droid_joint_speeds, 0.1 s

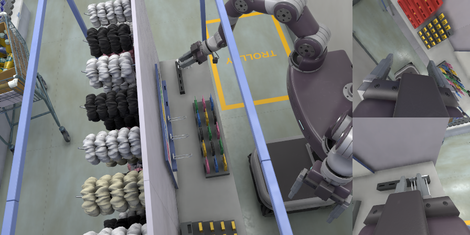R joints 40 43 42 81 -47 -50 12, 538 -422 73, 86 1 -50, 1 -100 -1, 29. L joints 45 -13 -7 131 0 46 1, 271 396 392, 28 27 -92, 71 -71 0, 94. Torso joints 638. Base. Camera 551 585 1246, 4 -51 -86, -99 12 -12

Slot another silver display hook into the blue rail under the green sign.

[-0.07, 0.30, -0.06, -0.27, 0.06, 0.03, 0.01, 0.69, 0.00, 0.00, 0.00, 0.00, 0.00, 0.00, -0.01, 0.00, 0.000, 0.000, 0.000, 0.00]
